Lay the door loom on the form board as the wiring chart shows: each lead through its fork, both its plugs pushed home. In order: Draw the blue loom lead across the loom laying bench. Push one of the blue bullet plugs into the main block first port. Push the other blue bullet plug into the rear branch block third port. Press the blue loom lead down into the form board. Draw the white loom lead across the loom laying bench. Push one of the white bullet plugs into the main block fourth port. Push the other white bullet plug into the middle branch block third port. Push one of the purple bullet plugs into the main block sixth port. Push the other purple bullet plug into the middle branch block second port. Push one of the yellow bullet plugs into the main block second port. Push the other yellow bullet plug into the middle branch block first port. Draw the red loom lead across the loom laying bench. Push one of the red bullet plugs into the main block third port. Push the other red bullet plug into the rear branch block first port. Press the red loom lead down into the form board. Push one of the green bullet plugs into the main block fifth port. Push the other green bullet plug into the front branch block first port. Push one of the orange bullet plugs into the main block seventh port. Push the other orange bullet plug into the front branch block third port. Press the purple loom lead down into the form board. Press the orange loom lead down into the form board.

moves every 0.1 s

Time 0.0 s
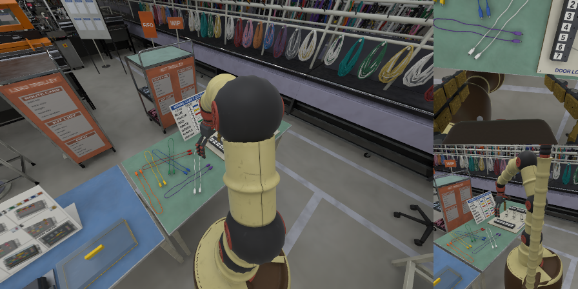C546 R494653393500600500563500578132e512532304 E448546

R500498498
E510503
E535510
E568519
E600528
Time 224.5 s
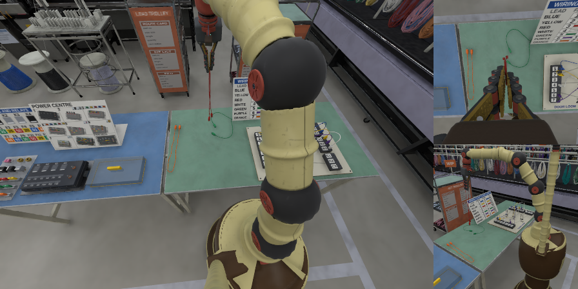C557 R494596418499599517600500507002e530534306 E487557

B494456500
B493448500
B492441500
B492437501
B492434501
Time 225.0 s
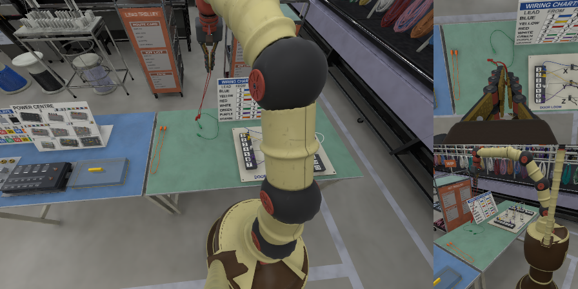C557 R494595418498599517600500507002e528534306 E487557

B492435500
B492437500
B492443500
B493450500
B495459500
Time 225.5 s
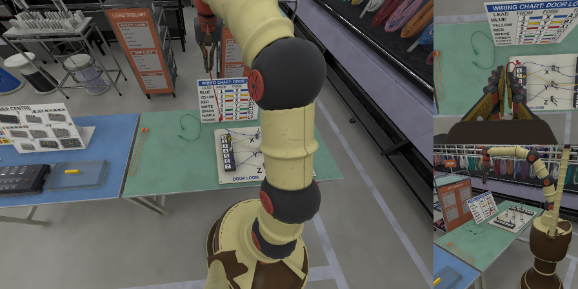C557 R492596417498599517600501507002e526535305 E487557

B497470500
B498482500
hold
hold
hold
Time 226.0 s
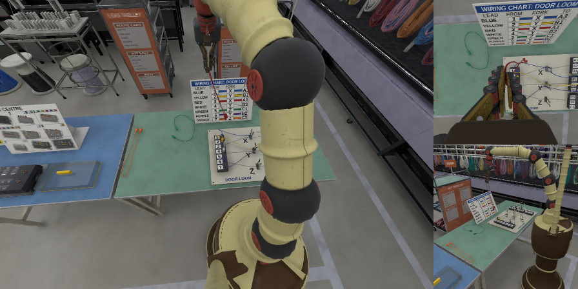C557 R492596418498599517600501507002e526535306 E487557

hold
hold
hold
hold
hold
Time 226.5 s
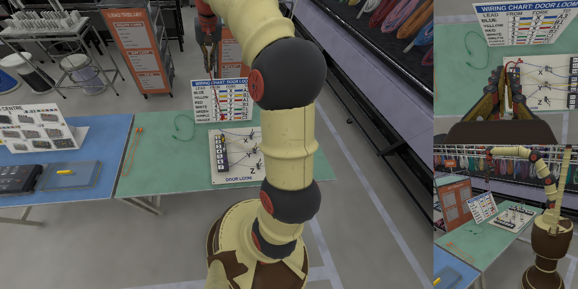C557 R493596418498599517600500507002e527534306 E487557

hold
hold
hold
hold
hold
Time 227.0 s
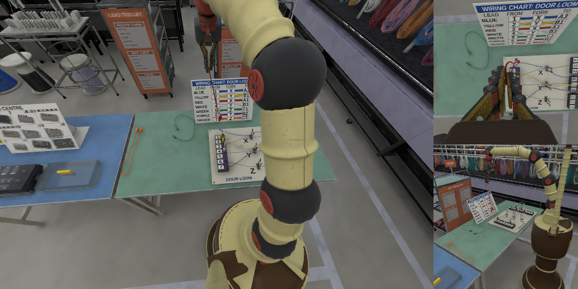C557 R493596418499599517600500507002e527534306 E487557

hold
hold
hold
hold
hold
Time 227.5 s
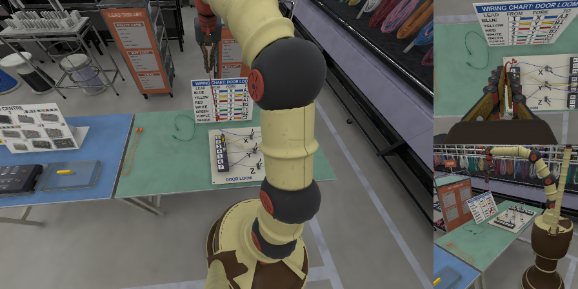C557 R493596418499599517600500507002e527534306 E487557

hold
hold
hold
hold
hold
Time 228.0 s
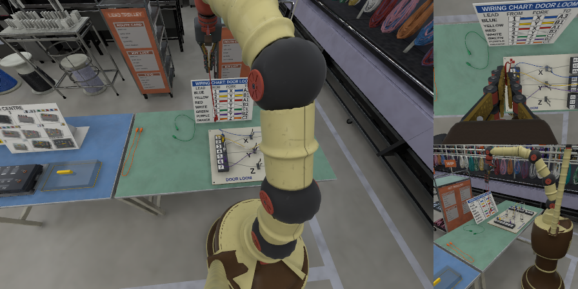C557 R493596418498599517600500507002e527534306 E487557

hold
hold
hold
hold
hold
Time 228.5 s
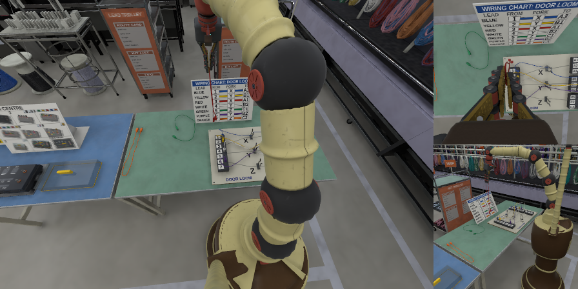C557 R493596418498599517600500507002e527534306 E487557

hold
hold
hold
hold
hold
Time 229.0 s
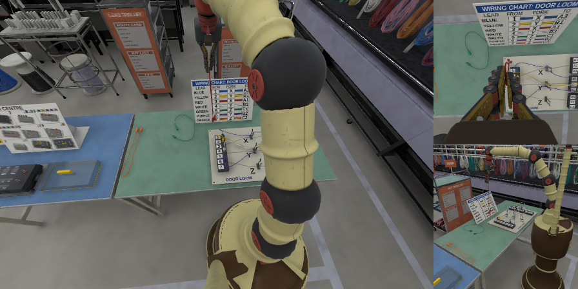C557 R493596418498599517600500507002e527534306 E487557

hold
hold
hold
hold
hold
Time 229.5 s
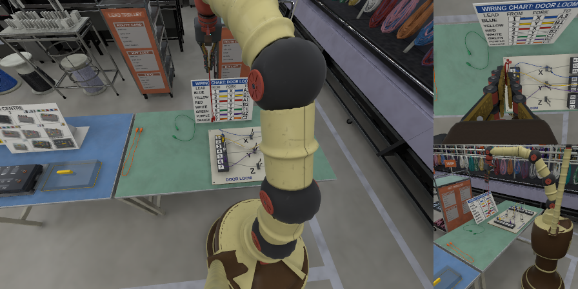C557 R493596418498599517600500507002e527534306 E487557

hold
hold
hold
hold
hold
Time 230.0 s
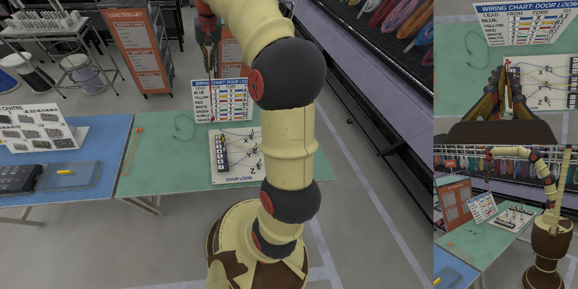C557 R493596418498599517600500507002e527534306 E487557

hold
hold
hold
hold
hold
